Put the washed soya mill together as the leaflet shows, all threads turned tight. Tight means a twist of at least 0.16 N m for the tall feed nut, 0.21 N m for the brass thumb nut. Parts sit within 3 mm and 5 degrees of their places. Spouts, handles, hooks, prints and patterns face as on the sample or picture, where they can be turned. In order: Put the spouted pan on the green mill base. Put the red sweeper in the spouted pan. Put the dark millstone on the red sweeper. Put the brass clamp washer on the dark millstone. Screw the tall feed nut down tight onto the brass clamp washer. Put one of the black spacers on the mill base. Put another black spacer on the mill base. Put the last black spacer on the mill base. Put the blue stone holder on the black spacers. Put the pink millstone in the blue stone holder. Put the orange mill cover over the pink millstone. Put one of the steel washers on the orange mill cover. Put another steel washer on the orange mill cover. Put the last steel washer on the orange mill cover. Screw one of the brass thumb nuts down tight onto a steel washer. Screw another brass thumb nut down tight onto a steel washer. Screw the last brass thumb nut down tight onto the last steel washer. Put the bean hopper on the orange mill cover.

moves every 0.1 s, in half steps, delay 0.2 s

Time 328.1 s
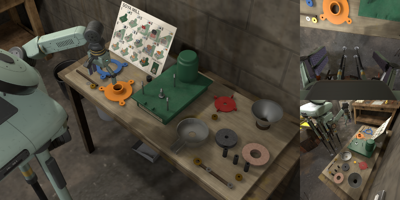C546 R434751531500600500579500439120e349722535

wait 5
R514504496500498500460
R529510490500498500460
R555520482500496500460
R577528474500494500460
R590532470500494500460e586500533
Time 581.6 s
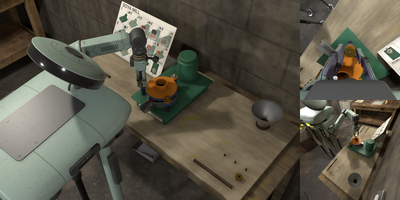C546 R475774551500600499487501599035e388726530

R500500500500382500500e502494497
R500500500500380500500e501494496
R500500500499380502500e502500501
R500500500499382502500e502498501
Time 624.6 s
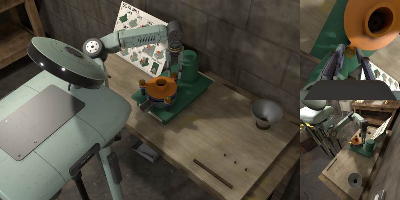C546 R515775562500600499400500498035e427727549

R500500500502382501500e498498499
R500500500502382501500
R500500500500398500465
R500500500500482500500
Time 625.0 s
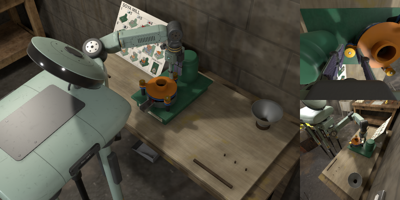C546 R515775562500600500438500422035e426727549

R500500500500568500500
R500502500498610499500e502542520
R500502500498618499500
R500502500500616500500
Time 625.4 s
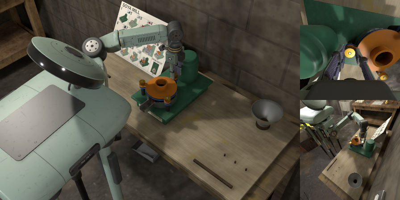C546 R515775562500600500433500426028e426725548

R500502500500618500500
R500502500500616500500
R500502500500614500500e503514505
R500502500498616499500
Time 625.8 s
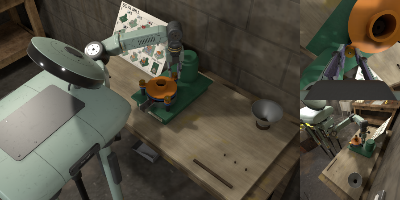C546 R515775562500600500400500505027e427733552

R501502498498618499500e500500500
R501502498498618499500e501494498
R501502498500618500500
R501502498500614500500e500500500
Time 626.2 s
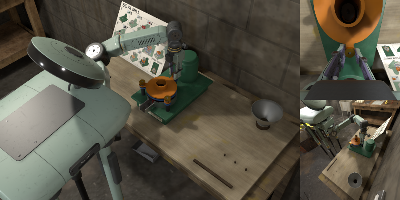C546 R514775562500600500441500580027e428736552

R501502498497616500500
R501502498497620500500e501494498
R502502497497616500500e500492497
R501502496500618500500e498498499
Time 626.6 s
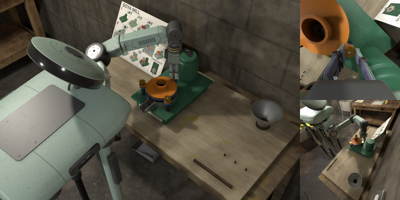C546 R515775562500600500524500597027e428736553

R500502497500616500500e500500500
R500502497497616500500
R500502497497608500500e500498500
R500502497499570502500
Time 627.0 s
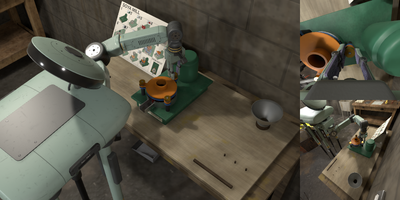C546 R515775562500600501590500543027e428735552

Re498490496
hold
hold
R500502497499526502500
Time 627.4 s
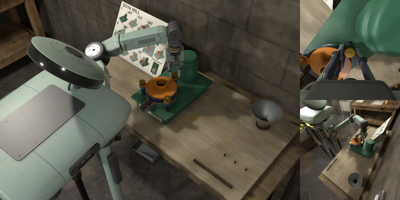C546 R515775562500600500600500503027e428734552

R500502497499550502500
R500500497499558502500
R500500497499556502500e500502500
R498500496499536502500
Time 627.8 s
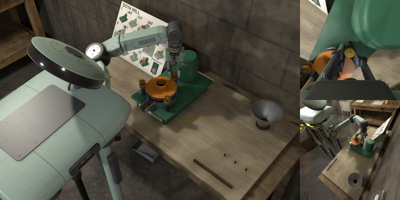C546 R515775562500600500598500480027e428736552

hold
hold
R498500499500528500500
R498500499500550500500
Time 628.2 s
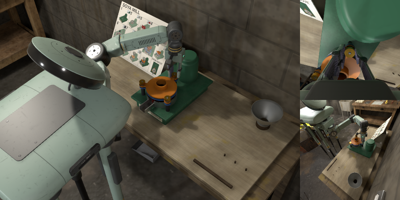C546 R515775562500600500591500460027e428736552

R498500499499536502500
hold
hold
R498500499500516500500e493476492
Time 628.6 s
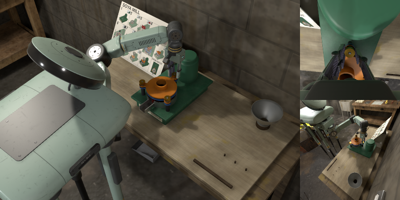C546 R515775562500600500579500439027e428738553

R498500499500530500500e492472491
R498500499500522500500
hold
hold
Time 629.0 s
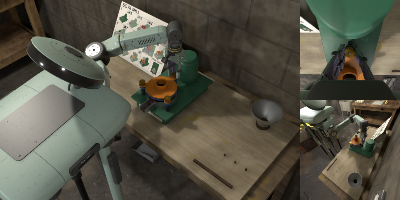C546 R515775562500600500571500430027e428735552

R498500499500502500510
R498500499500502500509
hold
hold
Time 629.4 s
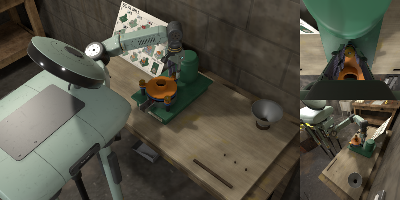C546 R515775562500600500570500428029e427734552

hold
hold
R500486500
R500468500
R504450498500494500500
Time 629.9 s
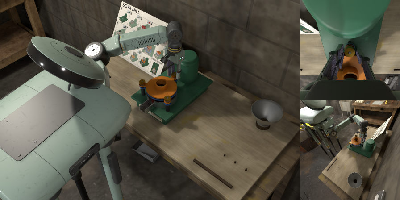C546 R515775562500600500569500428037e427735552

R511442493499486502500
R524456486500470500500
R535482479500454500488
R547498473500440500500
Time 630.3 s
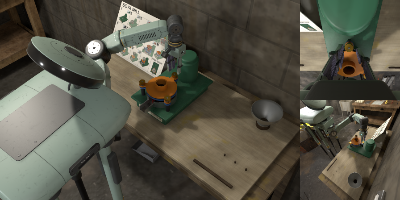C546 R516765561500600500573500432037e430729551

R553504468500432500500
R554506467500428500500
R553506468500430500500e547494496
R553506468501430498500e548500497
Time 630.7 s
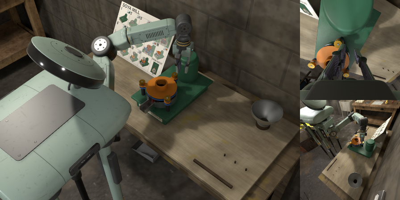C546 R525763555500600500595500468024e438724549

R553508468501428498500e550506498
R554506467500428500500e552508498
R553506468498430499500
R553508468501430498500e550502491
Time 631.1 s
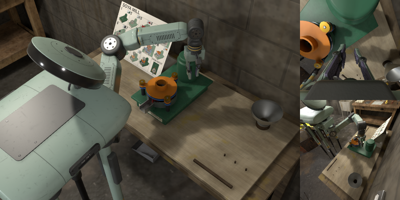C546 R537764548500600500598500522024e449723548

R553508468501428498500e552510492
R553506468500428500500e551502487
R553506468500428500500e550494481
R554506467501430498500e552508485
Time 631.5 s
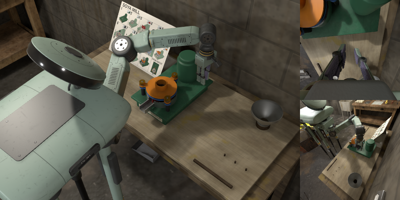C546 R549766541500600500572500569025e461724546

R554506467501428498500e552512485
R553508468498430499500
R553506468501428498500
R553506468501430498500
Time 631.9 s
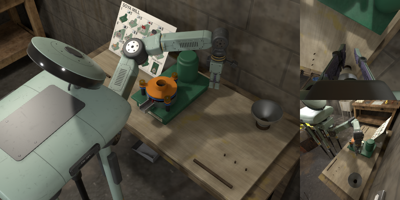C546 R561767534500600500526500597025e473725542

R554506467500428500500
R553506468500428500500
R554506467501428498500
R553506468501430498500
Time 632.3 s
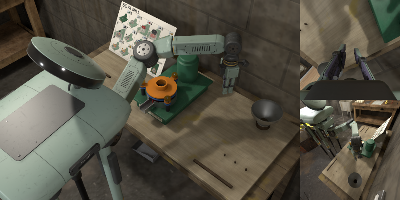C546 R573769527500600500472500596025e485724535

R553506468501430498500
R553508468501428498500
R553508468501430498500
R553506468500430500500
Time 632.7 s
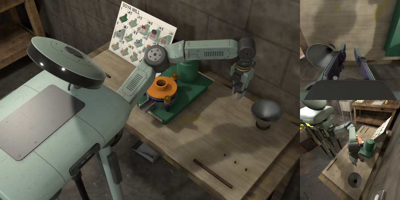C546 R585770520500600500426500568025e496724526

R550506468500432500500
R544510473501444498500
R533516480501456498500
R519524489501474498500
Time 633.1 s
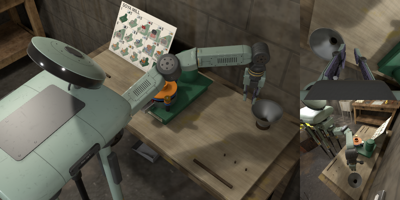C546 R596771513499600500402499521025e508727515

R508528496501490498500
R503518500
R500506500500500500500
hold
